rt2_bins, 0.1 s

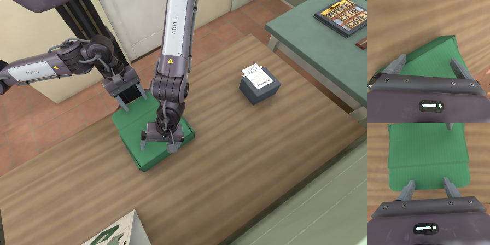R 362 -18 161, 36 0 -93, 0 -100 0, 70. L 540 -37 97, 0 -41 -91, -48 -80 37, 110. Base. Camera 783 -28 732, -38 17 -91, 58 81 -9

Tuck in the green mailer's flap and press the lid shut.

0 124 128 112 128 137 128 94 126 127 121 139 128 128 0 128 128 128
